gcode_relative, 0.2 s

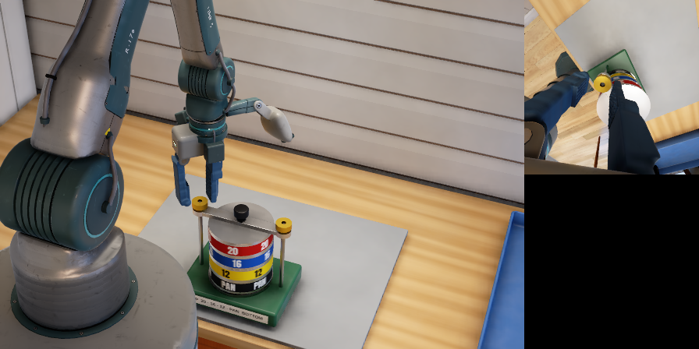R 426 -153 220, 0 1 -100, 40 -92 -1, 37. Base. Camera -833 -267 1203, 80 1 -60, 3 -100 2

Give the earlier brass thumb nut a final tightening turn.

G91 G1 X-3.0 Y-7.1 Z19.6 A0.0 B0.0 C9.4 S36.7
